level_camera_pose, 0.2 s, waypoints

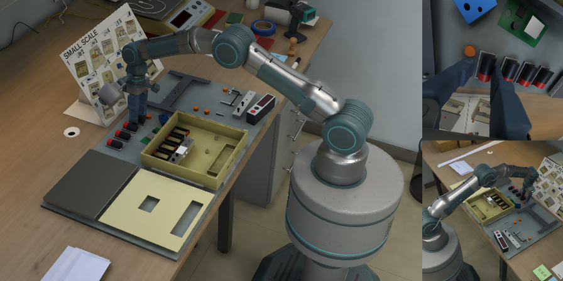R -261 1225 1510, -9 98 -19, -42 -21 -88, 36. Base. Camera 1259, 1 66 75, 100 -1 0
R435806628491598481458479412036 B500500500

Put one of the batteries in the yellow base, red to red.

R435806628491598481458479412000
